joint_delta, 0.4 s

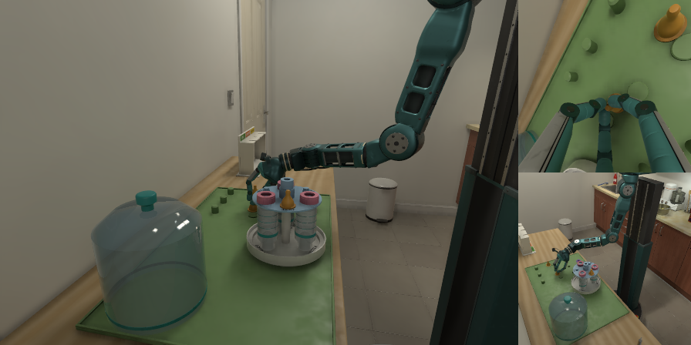R joints 31 5 75 78 -35 94, 543 -147 49, 58 5 -81, -81 -7 -58, 7, tips 0 -6 152, 13 8 152, -12 7 152. Torso joints 836. Base. Camera 383 749 421, 14 -94 -30, -99 -15 -1

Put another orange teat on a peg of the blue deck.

R489480634346428652493t500506496i488493494m512493494 B500500500
